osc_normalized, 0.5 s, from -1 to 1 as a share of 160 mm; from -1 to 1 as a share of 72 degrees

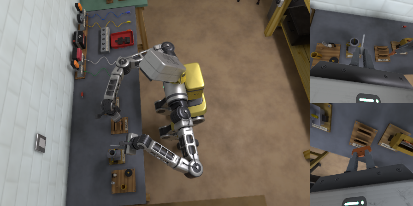R 431 132 153, 0 0 -100, 49 -87 0, 21. L 411 323 204, 71 -18 -68, -25 -97 0, 13. Base. Camera 157 660 1505, 2 -40 -92, -98 15 -9

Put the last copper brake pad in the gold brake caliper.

[0.060, -0.193, 0.255, 0.000, 0.000, 0.623, 0.99, 0.000, 0.000, 0.000, 0.000, 0.000, 0.000, 0.99, 0.000, 0.000, 0.000]
